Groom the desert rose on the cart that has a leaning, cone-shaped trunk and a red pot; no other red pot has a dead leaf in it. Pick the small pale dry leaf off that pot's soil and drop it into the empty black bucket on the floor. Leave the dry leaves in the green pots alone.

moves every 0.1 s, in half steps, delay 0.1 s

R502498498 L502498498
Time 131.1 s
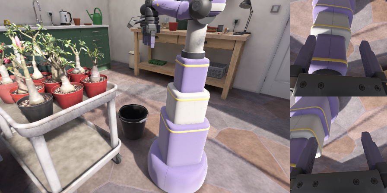C527 R501535508500600500485500599068e551477532 L509530453500600500485500599068e554487419

R496500490 L508500490
R488502478500502502500 L517504476
R475506461500506506500 L529510455
R463510443500508508500 L543514437
R453512429500508510500 L552518421
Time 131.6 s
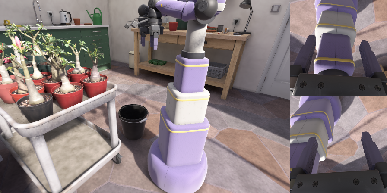C527 R495537500497600500488500599068e546481525 L515532444500600500485500599068e561488412

R446512419500510510500 L558520413
R442514417498510510500 L560520411
R442514417498510512500 L558520413
R442514417498510512500 L558520413
R442514417498510512500 L560520411
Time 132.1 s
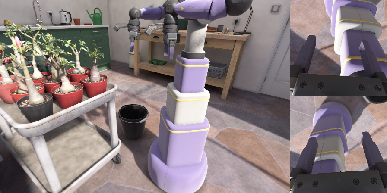C527 R479541477487599500498499600068e533484505 L531537419500600501485499599068e579482392

R446512423500510510500 L560520411
R453510431500508510500 L560520413
R463508447498506508500 L556520419
R477504466498504506500 L550518427
R488502484 L539512443
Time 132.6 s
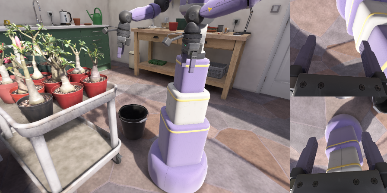C527 R467544460480598502505499600068e522479488 L546543396500600501485499599068e590467377

L527506463
L516502480
L508500494
hold
hold
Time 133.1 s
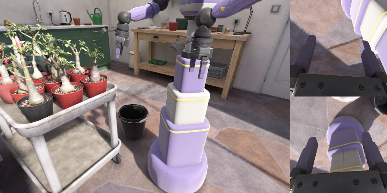C527 R466544460479598501505500600068e521478487 L550544390500600500485500599068e592463375

hold
hold
hold
R504498504 L502498504
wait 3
R502496502
L502502502
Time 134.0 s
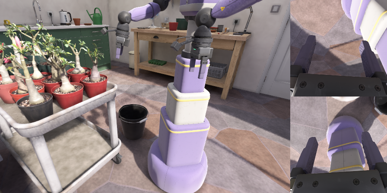C527 R466544460479598501505500600068e521479487 L550544390500600500485500599068e592463375

Re500508502 L502506502e496506496
Re502518504 L502512502e496512494
Re502522506 L502516502e498516496
Re502524506 L502520502e498520498
Re502528506 L502524502e498526500
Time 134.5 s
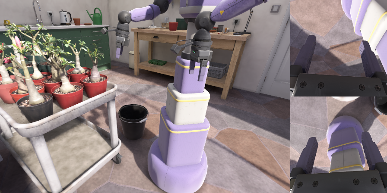C527 R466544460479598501505500600068e522484489 L550548390500600500484500599068e591467374

Re500532508 L502528502e498530500
R502496502e500536508 L502530502e498532498
R502496502500502500500e498538506 L502534502e498536498
Re498540504 L502538502e498538500
Re496540502 L502538502e498540500
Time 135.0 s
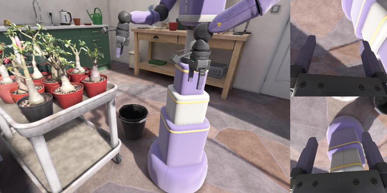C527 R467544460479598501505500600068e523494491 L550557390500600500484500599068e591476374

Re494540502 L500540502e498540500
Re494538502 L500540502e496542500
Re492538502 L502540502e496540500
Re490536500 L502540502e498540500
R500500502e490536498 L502540502e498540500
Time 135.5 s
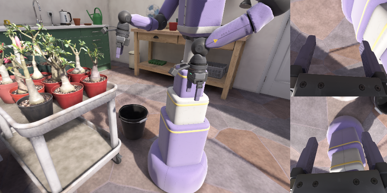C527 R467544460479598501506500600068e521506492 L550569390500600500484500599068e591487375

Re490536498 L502538502e496540498
Re488536498 L502536502e498538498
Re488536496 L502532502e498536496
Re488530496 L500530502e498532498
R502500502e490524496 L500526502e496528500
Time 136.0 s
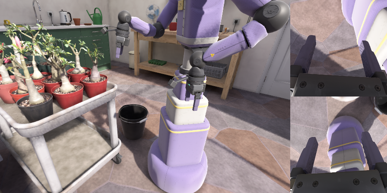C527 R467544460479598501506500600068e519516492 L550579390500600500485500599068e591498374

Re492520496 L502522502e498524500
Re492516496 L502518502e498520500
L500514502e496516500
R502502502 L500508502e496510500
L502504502e498506500
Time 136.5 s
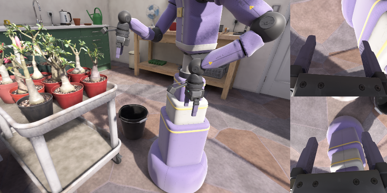C527 R467544460479598501506500600068e517520491 L550585390500600500485500599068e590502374

hold
hold
R494510502500504502470
R484522504500512504500
R474534505500520504500
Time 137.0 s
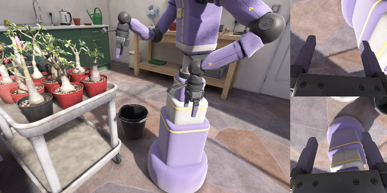C527 R465546460479598502508500600066e517520491 L550585390500600500485500599068e590502374

R466546505502526506500
R462554505502530508500
R460556505500532508500
R462552505500530508500
R466548505502528508500
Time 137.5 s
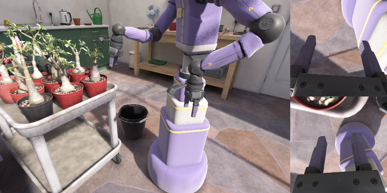C527 R455560461475596510534499594038e514517485 L550585390500600500484500599068e590502374

R476534503500520506500
R486520502500512504500
R494510504500506504500
hold
hold
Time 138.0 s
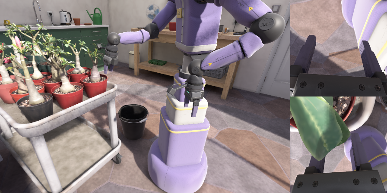C527 R450567461473595514547500588038e511514482 L550585390500600500484500599068e590502374

hold
hold
R502496502 L502502500
Re496510500 L502510502e498512500
Re496522502 L502518502e498522500
Re496530502 L500524502e498528500
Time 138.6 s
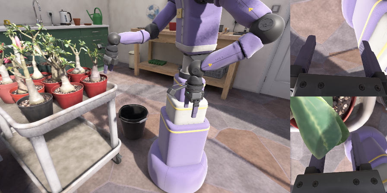C527 R450567461473595514547500588038e511516483 L550587390500600500484500599068e590505374

Re496532502 L500528502e498532500
Re494536502 L502532502e498534500
Re492538502 L502536502e498538500
Re492538500 L502536502e498540500
Re490536498 L502536502e498538500
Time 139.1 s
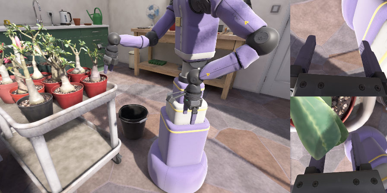C527 R450567461473595514547500588038e511527484 L550597390500600500484500599068e590514375

R502498502e490532498 L502534500e498536500
Re490528498 L500530500e498532502
R502500502e490522498 L500526502e498528502
Re492516496 L502520502e498522502
L502512502e500514500
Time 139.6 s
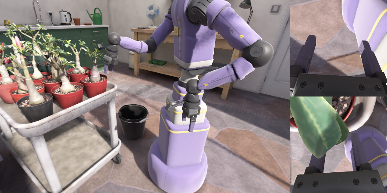C527 R450567461472595514547500588038e509535484 L550605390500600500485500599068e590522375

R502500502 Le500508502
hold
hold
hold
R500502502500494500462
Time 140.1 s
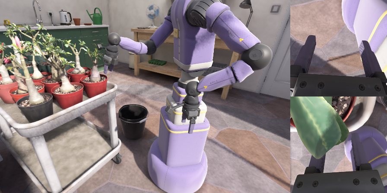C527 R450567461472595514547500588038e509536484 L550606390500600500484500599068e591523375

R498506502500486502500
R496508500502480506500
R496510500502474508500
R494512500502470508500
R492514500502468508500
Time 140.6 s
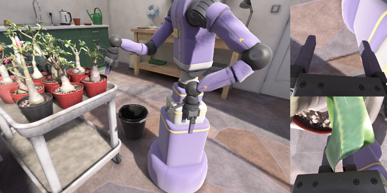C527 R448570461465593510527500596000e510538487 L550606390500600500484500599068e591523375

R492516498502468508500
R490518500502472508500
R488522502500482506500
R488524502500492504500
R490518502
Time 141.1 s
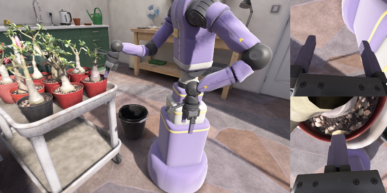C527 R445575460458591503507500600000e511539490 L550606390500600500484500599068e591523375

R494514502498498500500
R494510502
hold
hold
hold
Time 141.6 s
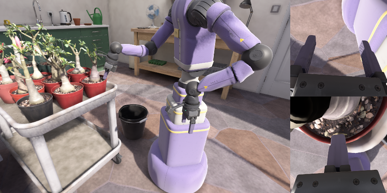C527 R444576460458591502505501600000e510538490 L550606390500600500484500599068e590524375

R502496504
R504488504
R504488502
R504492502
hold
hold
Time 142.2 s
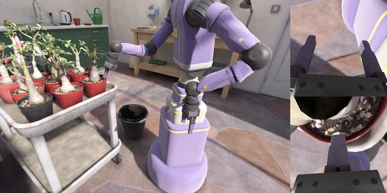C527 R444575460458591502506500600000e510539490 L550606390500600500484500599068e591523375

R496500502
R492502500
R494508500
R498516502
R502512504
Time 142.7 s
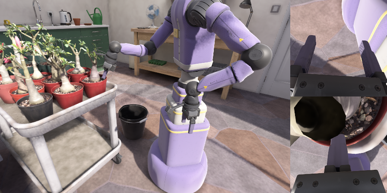C527 R442576460458591502506500600000e510538489 L550606390500600500484500599068e591523375

hold
hold
hold
hold
hold
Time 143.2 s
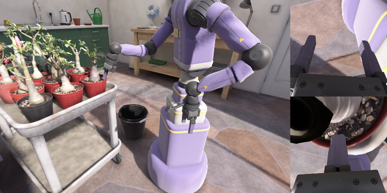C527 R443577460458591502506501600000e510538490 L550606390500600500484500599068e591523375

R498502502502498514500
R496500500503492528500
R494500500500480522500
R494502498498470512500
R494504496498464508500
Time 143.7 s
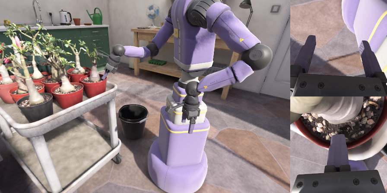C527 R442577460446584497495500600000e513541494 L550606390500600500484500599068e590523375

R496504498498466506500
R498502500500480502500
R502498500
R510488502500502500500
R516478506498508498511
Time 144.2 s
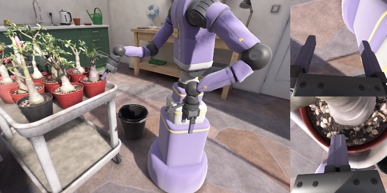C527 R441577459445583486476500597000e513541498 L550606390500600500484500599068e591523375

R516478508498518494500
R512484506500528490500
R508488504500534490500
R506492506498534488500
R506492506498534488500
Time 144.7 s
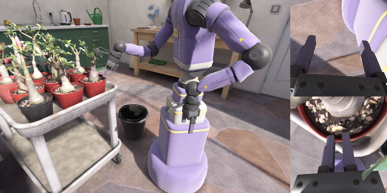C527 R444572460450586498499502600011e513540493 L550606390500600500484500599068e591523375

R508492504500534490500
R510492504500534490500
R508492504498534488500
R508492506498532488500
R508492504500530490500
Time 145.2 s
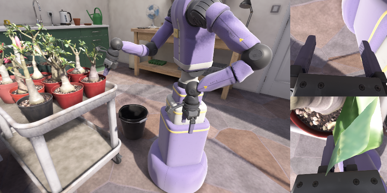C527 R446571461461592511532502595011e510537485 L550606390500600500484500599068e591523375

R508494504500524492500
R506494504500518494500
hold
hold
R502498502500500500500
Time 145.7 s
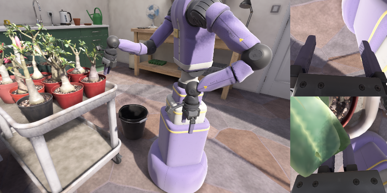C527 R447570461469594517547500588011e509535482 L550606390500600500484500599068e591523375

hold
R500498502500500502513
R498500500502502506500
R494504500504502510500
R488506496508502516500
R482508494512502522500
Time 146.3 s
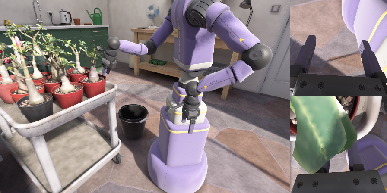C527 R445571460462590521549500587024e509536482 L550606390500600500484500599068e591523375

R478512496514502524500
R478516498512504522500
R482518502506502514500
R488520506
R492520508
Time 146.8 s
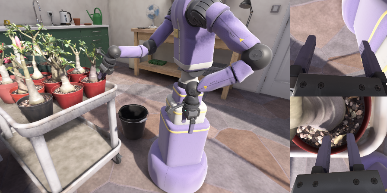C527 R439576460450581530550499586024e508534479 L550606390500600500484500599068e591523375

R494516506498500498500
R498508504
hold
R502502504
hold
hold
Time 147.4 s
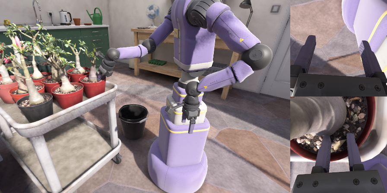C527 R438578461450582529550500586024e507533479 L550606390500600500484500599068e591523375

R502502504500506500495
R504502504500512500500
R502502502500510500500
R502502504
hold
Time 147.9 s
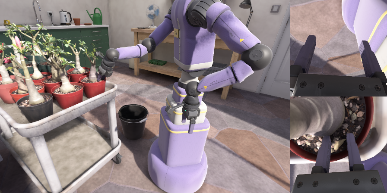C527 R438578460452582532556500583024e507532477 L550606390500600500484500599068e591523375

hold
R502502504500500500495
hold
R504502504500500498496
hold
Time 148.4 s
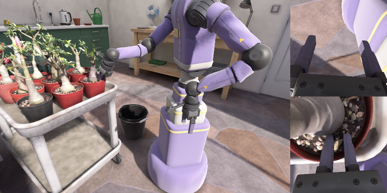C527 R438577461452582532556500583012e507532477 L550606390500600500484500599068e591523375

R504504504
hold
hold
R504504504504514504500
R506502504508524510500
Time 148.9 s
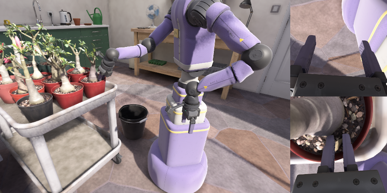C527 R438578461452580535559500581012e506531476 L550606390500600500484500599068e591523375

R506502502506518506500
hold
R504502504
hold
hold
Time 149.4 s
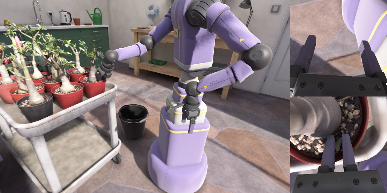C527 R438578461453578541565500576011e505528473 L550606390500600500484500599068e591523375

hold
R504502504500500500500
hold
R502498502
hold
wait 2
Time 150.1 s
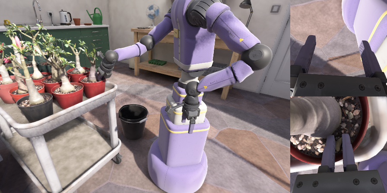C527 R438578460453578541565499576011e505528473 L550606390500600500484500599068e591523375

hold
R504500502
R506500502498502502497
hold
hold
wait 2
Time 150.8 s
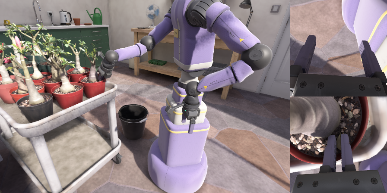C527 R438578460452578541566501575008e506528473 L550606390500600500484500599068e591523375

hold
R504490502504500504500
R506478500508500510500
R508474500508500510500
R506478502508500508500
R504486502504500506500
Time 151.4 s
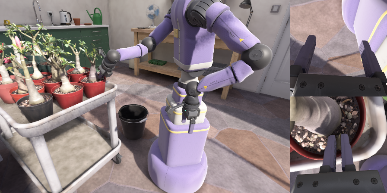C527 R439573460448572546566500575008e507530473 L550606390500600500484500599068e591523375

hold
hold
hold
R516492502500496498500
R534486501498492496500
R556482505494488494500
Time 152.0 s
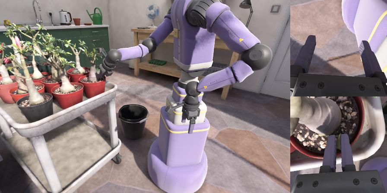C527 R441572459447572545564500577008e510535476 L550606390500600500484500599068e591523375

R572482512494486492500
R577494536494492492500
R575508558496500494500
R568520577496504494500
R556530585496506494500e551524571
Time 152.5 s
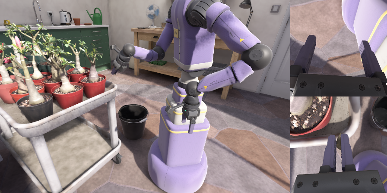C527 R460570469448577537559501581008e527547491 L550606390500600500484500599068e591523375

R544540589496508494500e545514569
R534548591498508494500e543508565
R526550591498508496500e539502561
R522552592496508496500
R518552590496506496500
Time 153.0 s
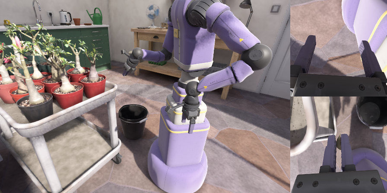C527 R470583493454581537564501577008e539549509 L550606390500600500484500599068e591523375

R514552588498506496500
R514554590498506496500
R514554588496506496500
R514554588496506496500
R512554588498506496500
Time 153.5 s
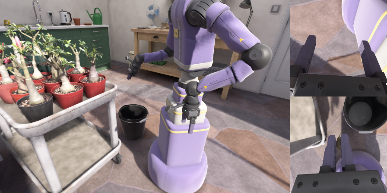C527 R474598518459584537568501573008e544546521 L550606390500600500484500599068e590523375

R512552588498506496500
R514552586496506496500e487484526
R514554588496506496500
R512552586496504496500
R512548576498504496500
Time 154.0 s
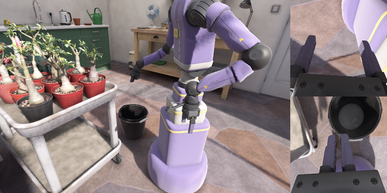C527 R477614543465586536572501569008e539542526 L550606390500600500484500599068e590523375

R511540564498504496500
R509528548498504498500
R505518530
R502508512
R502500502
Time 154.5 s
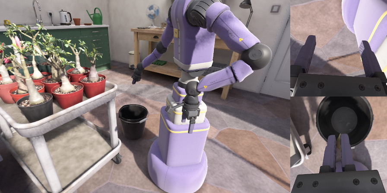C527 R478623557467588535574501567008e529541524 L550606391500600500484500599068e590523375

hold
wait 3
R500498496
hold
hold
hold
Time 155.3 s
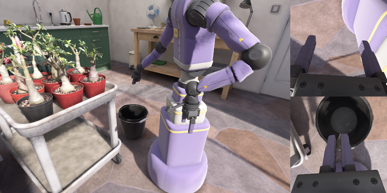C527 R478623556468588535574501567008e529541524 L550606390500600500484500599068e590523375

R502500498 L502502500
R502508498e498510498 L502508500e498510500
R502518500e500522498 L502518500e498520500
R502528502e502532498 L502528500e498528500
R502536500500500498500e500540498 L502536500e498536502
R502542500e494544494 L502544500e498542504
